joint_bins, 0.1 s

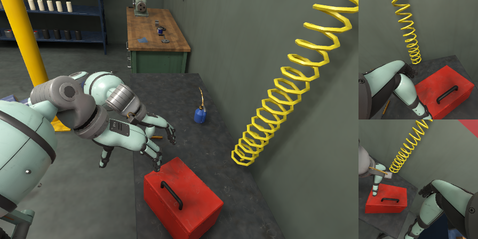R joints 142 24 -105 86 -77 82 -120, 544 -71 1402, 0 0 -100, 100 0 0, 96, tips 15 -12 123, 21 106 124, 4 106 125, -13 107 122. L joints 101 29 -75 89 66 -93 82, 637 98 1259, 5 -22 -97, -93 -36 3, 96, tips 15 12 123, 21 -106 124, 4 -106 125, -13 -107 122. Torso joints 478. Camera 554 -398 1808, 21 74 -64, 98 -19 10

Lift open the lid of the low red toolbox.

128 128 128 128 128 128 128 255 128 128 128 128 128 128 128 128 128 128 128 128 131 124 125 127 126 127 129 255 128 128 128 128 128 128 128 128 128 128 128 128 128
